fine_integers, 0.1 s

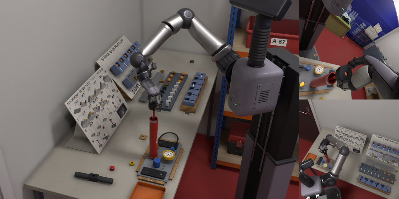R 429 -129 311, 0 0 -100, -33 94 0, 41, tips 14 11 105, 20 65 105, 6 65 105, -9 36 47. Base. Camera 814 1074 1126, -25 -81 -53, -96 29 0
42947,-12926,31132,5297,-30922,18,4131,1367,1081,10507,1960,6488,10524,556,6456,10539,-902,3578,4662,0,0,0

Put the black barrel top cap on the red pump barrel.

42995,-12863,30860,5302,-30951,-126,2639,1446,2086,10435,1903,5960,10451,552,6095,10460,-905,3581,4655,17,13,1
